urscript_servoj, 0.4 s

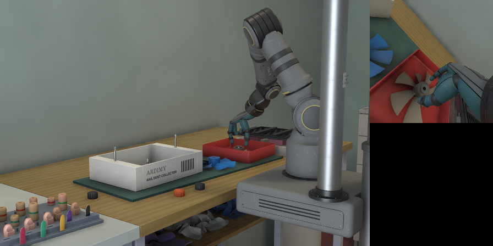R joints 149 -29 105 128 88 44 -100, 411 -187 58, 0 0 -100, 100 -8 0, 30, tips 13 9 105, 12 68 105, 6 36 60. Torso joints 457. Base. Camera -517 1225 385, 63 -76 -15, -77 -63 -1
servoj([2.6072, -0.4979, 1.8321, 2.2413, 1.5342, 0.7689, -1.7415])
rq_move(160)
set_thumb([0.013, 0.009, 0.105])
set_index([0.012, 0.068, 0.105])
set_middle([0.006, 0.036, 0.060])
set_torso([0.457])
set_base([0.000, 0.000, 0.0000])

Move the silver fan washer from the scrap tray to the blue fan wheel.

servoj([2.5882, -0.4871, 1.8127, 2.2438, 1.5155, 0.7663, -1.7271])
rq_move(157)
set_thumb([0.013, 0.010, 0.104])
set_index([0.012, 0.070, 0.105])
set_middle([0.005, 0.036, 0.062])
